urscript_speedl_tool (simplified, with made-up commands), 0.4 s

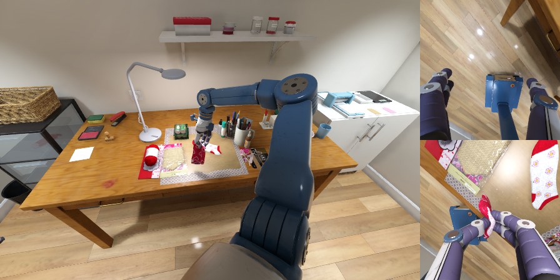R -34 515 549, -14 98 -13, 59 19 79, 0, tips 0 -7 144, 12 7 146, -12 8 145. L -603 481 75, 0 100 0, 59 0 81, 126, tips 0 75 145, 12 -74 147, -12 -74 147. Camera 678, 1 66 75, 100 -2 0

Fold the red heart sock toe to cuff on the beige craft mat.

right: speedl(in_tool([0.002, -0.053, 0.022, 0.13, 0.01, 0.50]), a=5)
right: rq_move(255)
right: set_thumb([0.000, 0.000, 0.000])
right: set_index([0.000, 0.000, 0.000])
right: set_middle([0.000, 0.000, 0.000])
left: speedl(in_tool([0.000, 0.000, 0.000, 0.00, 0.00, 0.00]), a=5)
left: rq_move(0)
left: set_thumb([0.000, 0.000, 0.000])
left: set_index([0.000, 0.000, 0.000])
left: set_middle([0.000, 0.000, 0.000])
